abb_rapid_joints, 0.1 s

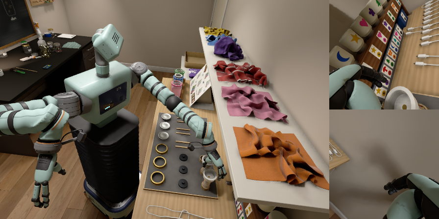R joints 113 117 -84 128 -145 126 -136, 358 -461 321, 0 0 -100, 50 -87 0, 81, tips 13 -10 103, 18 89 104, 3 90 105. L joints 80 10 -29 47 53 -86 52, 692 17 148, 0 0 -100, -99 17 0, 71, tips 13 2 104, 20 -81 106, 5 -81 106. Torso joints 253. Base. Camera 759 -533 852, -42 67 -61, 81 58 7
T_ROB_R: MoveAbsJ [112.6,117.1,-83.8,127.6,-145.5,125.8,-136.1], vmax, fine, tool0;
T_ROB_R: g_MoveTo 80.6;
T_ROB_R: Set_thumb [12.6,-10.3,103.3];
T_ROB_R: Set_index [17.8,89.0,104.3];
T_ROB_R: Set_middle [3.4,89.6,105.3];
T_ROB_L: MoveAbsJ [79.7,10.3,-28.7,46.8,52.7,-86.1,51.6], vmax, fine, tool0;
T_ROB_L: g_MoveTo 70.5;
T_ROB_L: Set_thumb [12.7,2.3,104.4];
T_ROB_L: Set_index [19.9,-80.6,105.8];
T_ROB_L: Set_middle [5.4,-81.0,105.6];
Set_torso [253.2];
Set_base [0.0,0.0,0.0];

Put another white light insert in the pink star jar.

T_ROB_L: MoveAbsJ [79.2,10.6,-28.6,47.9,52.8,-86.8,52.0], vmax, fine, tool0;
T_ROB_L: g_MoveTo 70.6;
T_ROB_L: Set_thumb [12.1,3.0,104.5];
T_ROB_L: Set_index [20.0,-80.6,105.8];
T_ROB_L: Set_middle [5.4,-81.9,105.6];
Set_base [-0.1,0.0,0.0];
